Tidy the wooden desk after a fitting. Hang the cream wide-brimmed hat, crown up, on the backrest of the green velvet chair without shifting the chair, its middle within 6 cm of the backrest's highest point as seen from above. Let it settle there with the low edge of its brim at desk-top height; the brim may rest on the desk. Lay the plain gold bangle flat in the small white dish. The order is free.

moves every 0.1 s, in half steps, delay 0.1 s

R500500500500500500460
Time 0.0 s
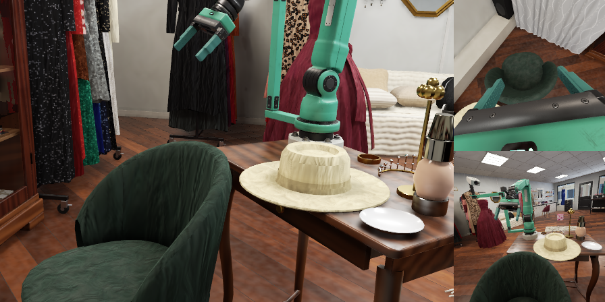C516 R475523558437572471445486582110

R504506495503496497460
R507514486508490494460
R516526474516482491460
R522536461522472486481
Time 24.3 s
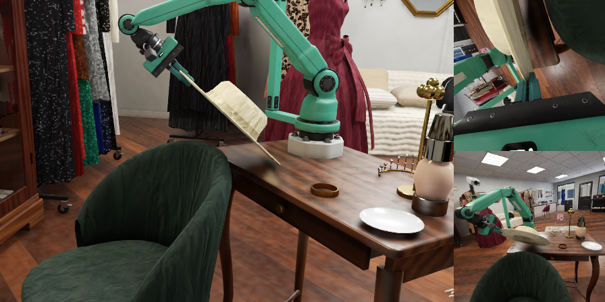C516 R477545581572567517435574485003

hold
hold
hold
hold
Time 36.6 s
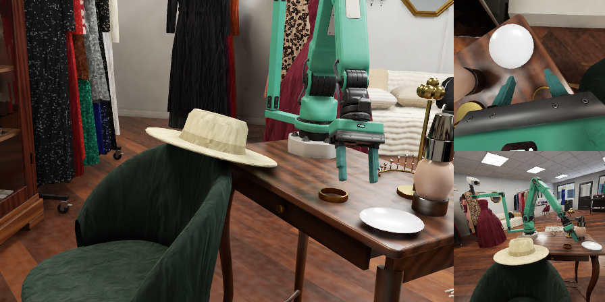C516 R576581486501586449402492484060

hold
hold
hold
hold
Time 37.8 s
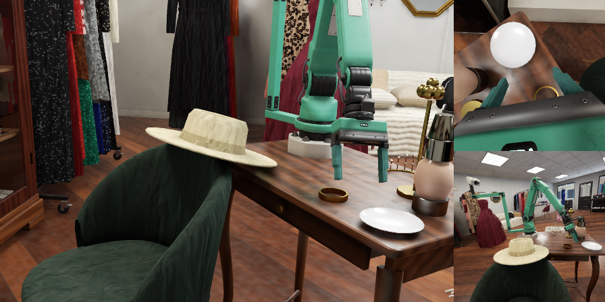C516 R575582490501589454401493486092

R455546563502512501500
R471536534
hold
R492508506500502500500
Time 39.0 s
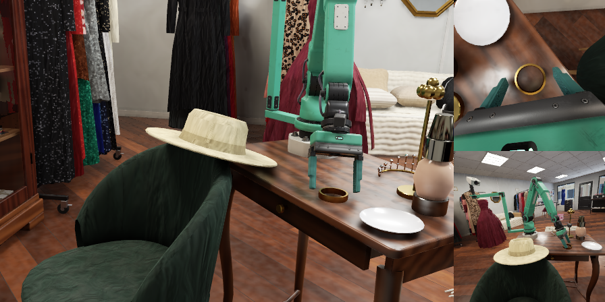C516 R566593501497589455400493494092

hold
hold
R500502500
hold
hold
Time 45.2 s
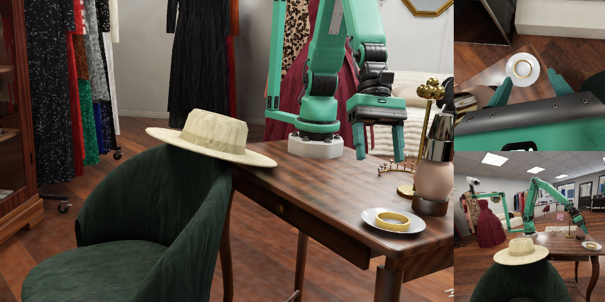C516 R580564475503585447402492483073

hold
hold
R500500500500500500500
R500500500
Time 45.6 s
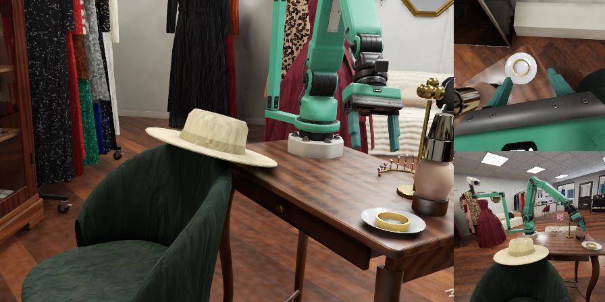C516 R578561477502584446402492484073

hold
hold
hold
hold
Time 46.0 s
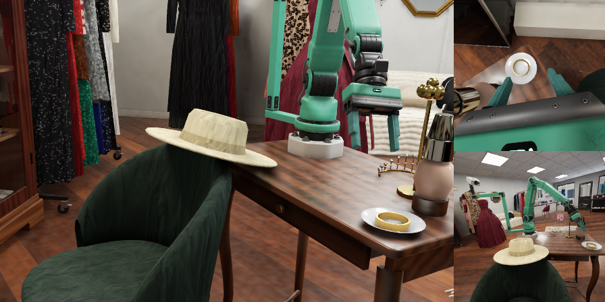C516 R578561477502584446402492484073

hold
hold
hold
hold
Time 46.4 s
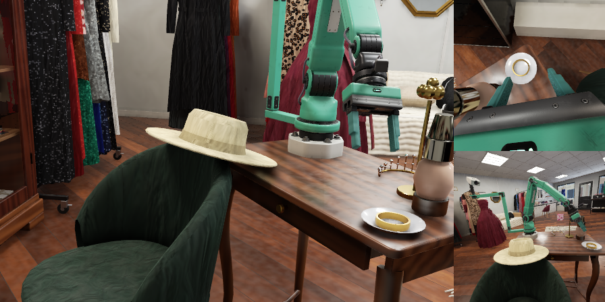C516 R578561477502584446402492484073

done
